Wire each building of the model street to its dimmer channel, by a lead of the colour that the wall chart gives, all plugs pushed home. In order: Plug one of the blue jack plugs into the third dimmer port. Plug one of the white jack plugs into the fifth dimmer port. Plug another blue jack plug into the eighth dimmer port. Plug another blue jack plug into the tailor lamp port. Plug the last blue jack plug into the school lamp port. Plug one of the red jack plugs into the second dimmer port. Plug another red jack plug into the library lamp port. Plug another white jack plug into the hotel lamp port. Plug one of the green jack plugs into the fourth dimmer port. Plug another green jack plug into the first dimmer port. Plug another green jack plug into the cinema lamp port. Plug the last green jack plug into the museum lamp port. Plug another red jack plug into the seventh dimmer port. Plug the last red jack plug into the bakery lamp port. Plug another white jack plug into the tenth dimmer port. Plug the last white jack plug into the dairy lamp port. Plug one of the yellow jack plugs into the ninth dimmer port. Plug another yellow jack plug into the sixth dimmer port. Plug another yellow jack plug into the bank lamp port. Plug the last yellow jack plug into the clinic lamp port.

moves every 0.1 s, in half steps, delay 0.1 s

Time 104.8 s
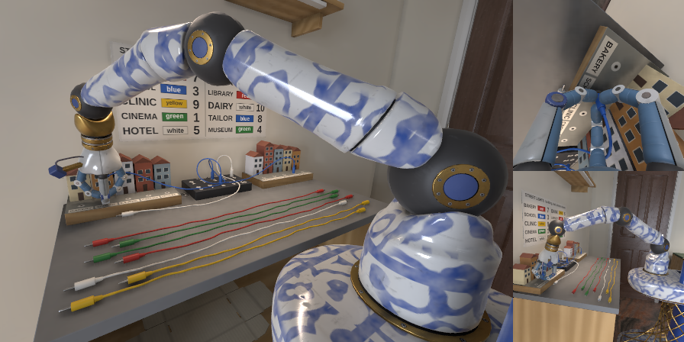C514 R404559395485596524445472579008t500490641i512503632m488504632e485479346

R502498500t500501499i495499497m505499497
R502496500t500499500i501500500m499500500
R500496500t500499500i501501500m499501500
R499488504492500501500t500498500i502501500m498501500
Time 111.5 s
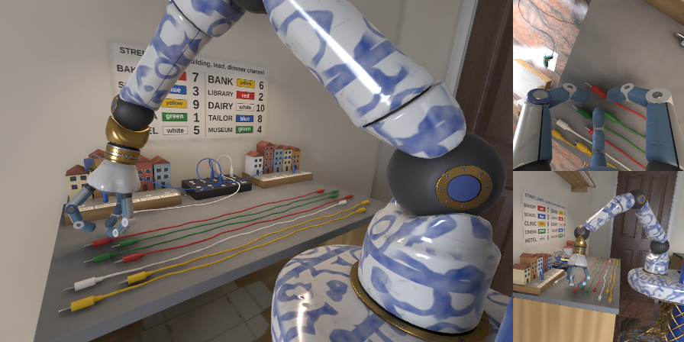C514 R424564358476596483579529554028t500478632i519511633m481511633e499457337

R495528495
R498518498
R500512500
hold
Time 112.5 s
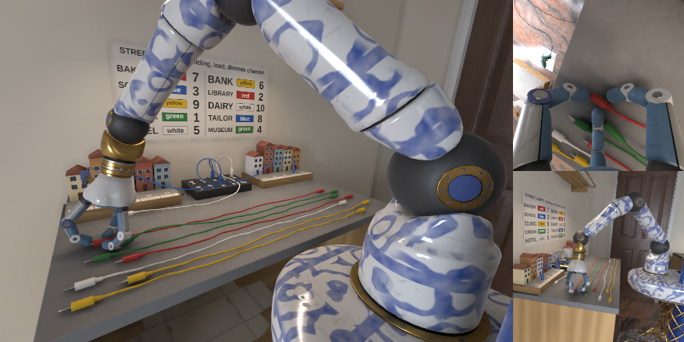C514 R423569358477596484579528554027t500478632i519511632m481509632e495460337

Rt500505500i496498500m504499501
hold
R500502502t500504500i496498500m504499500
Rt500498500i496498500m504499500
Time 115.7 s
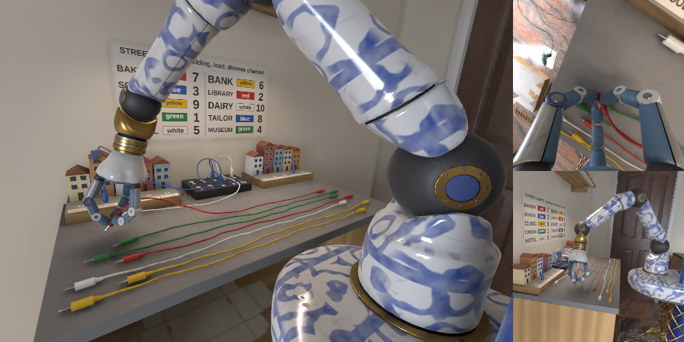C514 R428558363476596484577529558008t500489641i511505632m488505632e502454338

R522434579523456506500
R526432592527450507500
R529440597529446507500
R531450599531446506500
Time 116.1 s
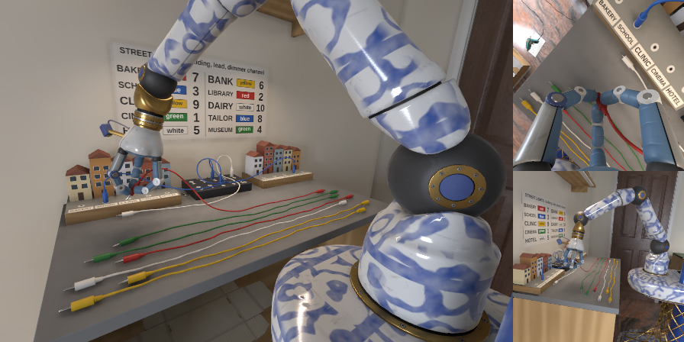C514 R433543382473596494549519585008t500489641i511505632m488505632e511449343

R529466599530448503500
R530476601530446501500
R530486601532448502500
R530492601532446502500
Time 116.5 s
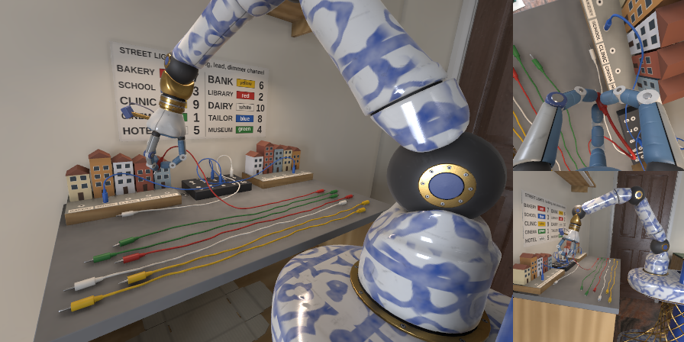C514 R439537400471596502516502599008t500489641i511505632m488505632e514449348

R530498601533446498500
R530500603533448496500
R530500603533448496500
R530502601533448496500
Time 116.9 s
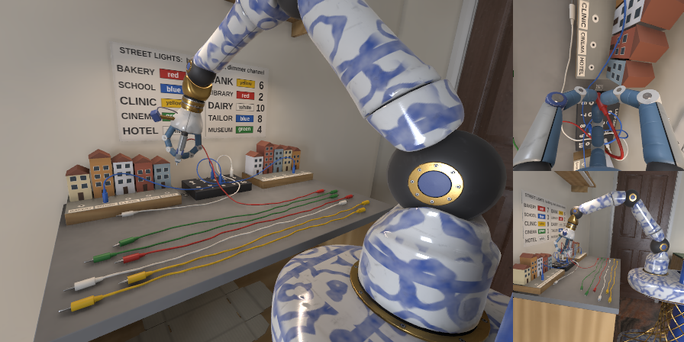C514 R445536423469594513477479595008t500489641i511505632m488505632e517452357

R529504599534450494500
R529510597534452492500
R525534578530458491500
R517560554524466492500
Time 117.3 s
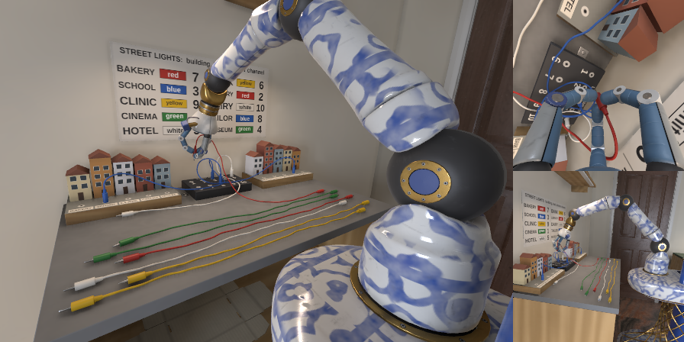C514 R452538447466591524440459569008t500489641i511505632m488505632e521459370

R507566528517478495500
R503556509511488498500
R500536498
R500520498500498500500
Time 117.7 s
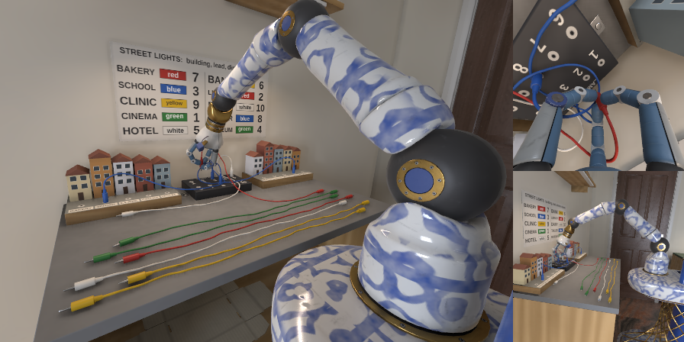C514 R454551452465589529429455554008t500489641i511505632m488505632e521463374

hold
hold
hold
R500500498
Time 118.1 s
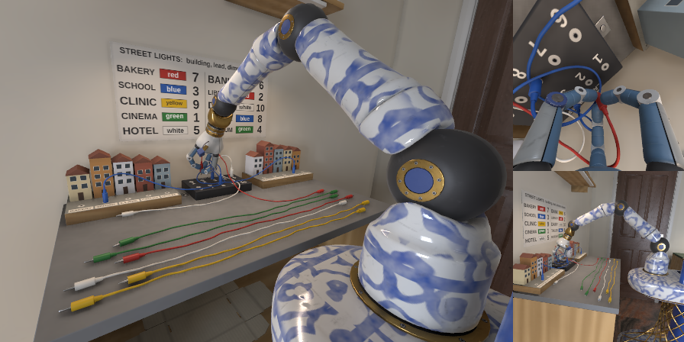C514 R454552452465589528429455554008t500489641i511505632m488505632e521464375

hold
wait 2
R500502498498500498500
R501506496497500495500
R503510492492500490500
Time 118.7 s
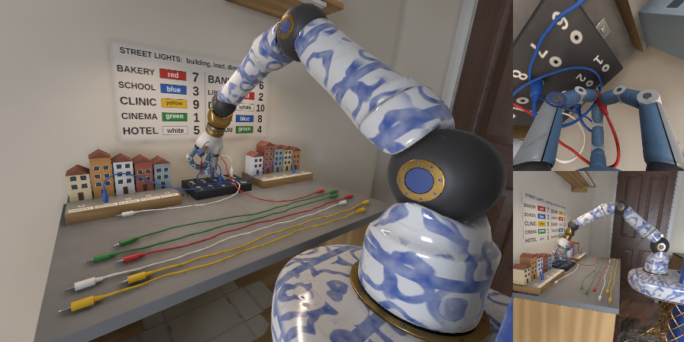C514 R454553452466590527428456554008t500489641i511505632m488505632e520464375

R506512489488500488500
R503512496
R499512506
R499510508
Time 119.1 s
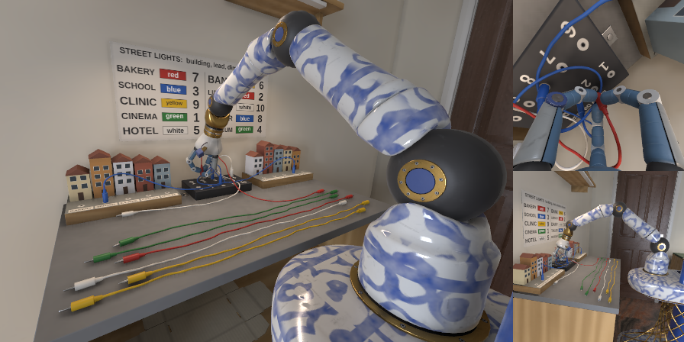C514 R455556451471593522426464557008t500489641i511505632m488505632e518467376

R499508506
R499508504
R500510502
R500510502
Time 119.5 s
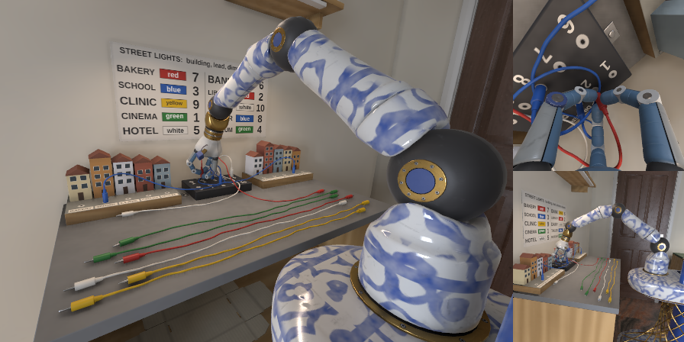C514 R454557452471593522426464557008t500489641i511505632m488505632e517468377

R500512500
R500512498
R500512498
hold
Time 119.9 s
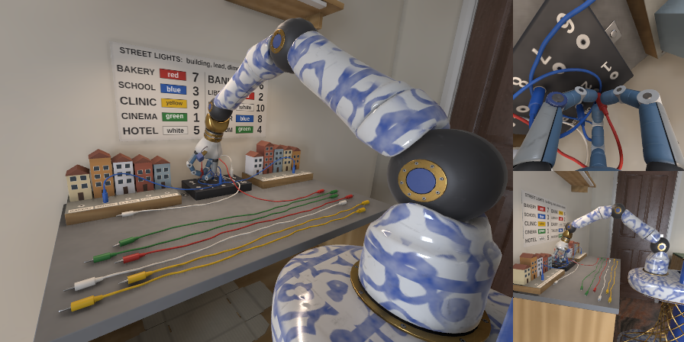C514 R454559452471593523426463557008t500490641i512505632m488505632e517469377

R500506498
hold
hold
hold
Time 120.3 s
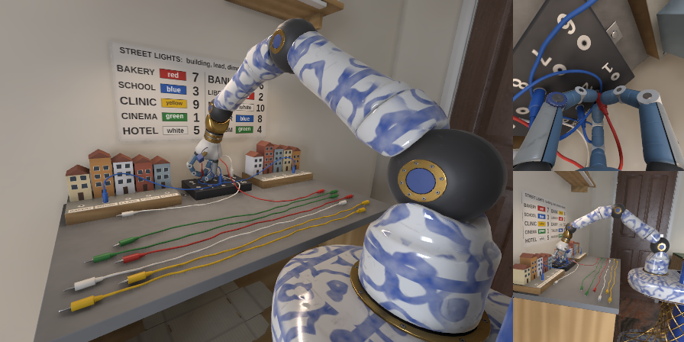C514 R454559452471593523426463556008t500490641i512505632m488505632e517469377

R500502500t500501491i496499501m504499501
R500498500t500494491i501502501m499502501
Rt500487490i506506500m494505500
R500500502498500498500t500489496i507506499m493506499
R497496504495500493500t500495500i506505499m494506499
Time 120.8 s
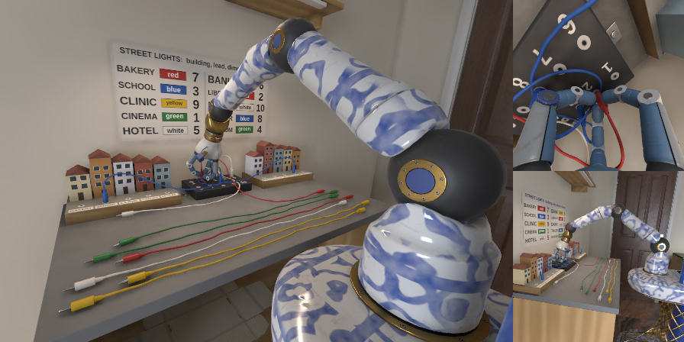C514 R455559452471593522426464557018t500481631i514508633m486508633e517469377

R498490502492500486500t500500502i502501500m497503500
R497482504489500480500t500501502m499500500
R497480506486500477500m501498500
R495484505486502479500
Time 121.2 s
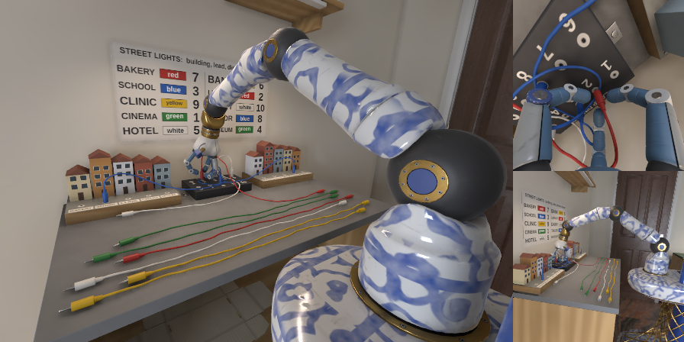C514 R454556452482597516422476558026t500479632i518511632m481511632e512477379

R498488502491502482500
R498492500496500489500
hold
hold
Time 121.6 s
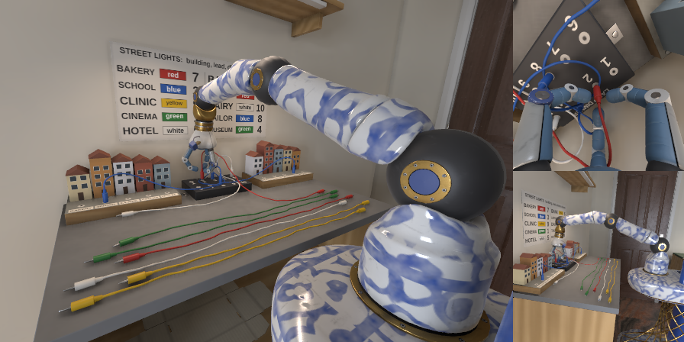C514 R454554453492599510421488560025t500480632i518511632m482510632e508486382

hold
hold
R502500500t500502500i498498500m502499500
R502500498498502500500t500504500i496497500m504498500
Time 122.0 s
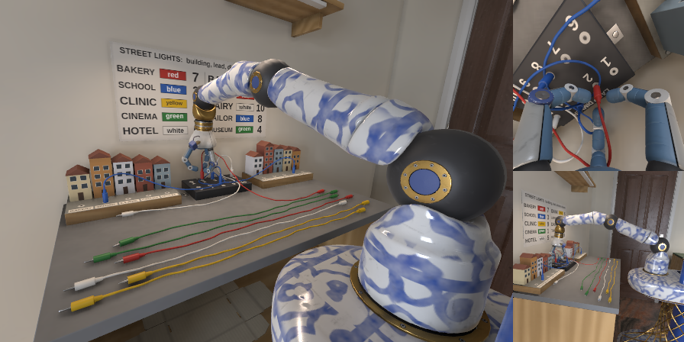C514 R454554453492599510421488560025t500480632i518511632m482510632e508486382

Rt500504500
R500502500500500500500t500504500i496498500m504498500
Rt500504500i496498500m504498500
Rt500504500i496498500m504498500
